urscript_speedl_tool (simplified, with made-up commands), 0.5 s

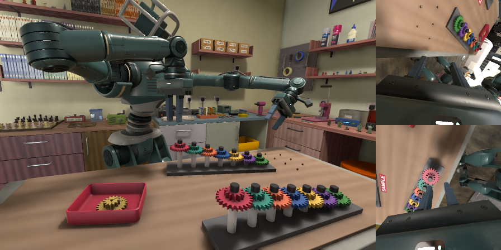R -41 97 575, 1 100 1, -79 0 62, 29. L 364 142 766, -59 74 -31, -66 -67 -33, 60. Base. Camera 278, 0 20 98, 100 -2 0

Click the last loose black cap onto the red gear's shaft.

right: speedl(in_tool([-0.006, 0.038, -0.065, -0.01, 0.00, 0.00]), a=5)
right: rq_move(92)
left: speedl(in_tool([0.000, 0.000, 0.000, 0.00, 0.00, 0.00]), a=5)
left: rq_move(115)
set_base([0.000, 0.000, 0.000])
